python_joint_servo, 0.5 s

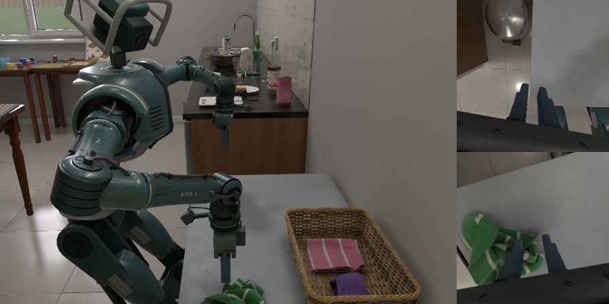R joints 73 88 -94 125 76 -74 -140, 316 -379 807, 0 -3 -100, 1 100 -3, 30. L joints 94 71 -99 135 88 -86 53, 321 258 891, 0 0 -100, -18 -98 0, 16. Torso joints 342. Base. Camera 318 -1151 1395, 1 93 -36, 100 -1 -1
right.servo_j([1.269, 1.531, -1.638, 2.175, 1.321, -1.290, -2.443])
right.gripper.move(0.030)
left.servo_j([1.646, 1.245, -1.724, 2.348, 1.532, -1.494, 0.920])
left.gripper.move(0.016)
torso.move(0.342)
base.move(0.000, 0.000, 0.000)

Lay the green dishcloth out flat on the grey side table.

right.servo_j([1.192, 1.481, -1.686, 2.127, 1.237, -1.189, -2.385])
left.servo_j([1.646, 1.241, -1.724, 2.345, 1.533, -1.495, 0.922])
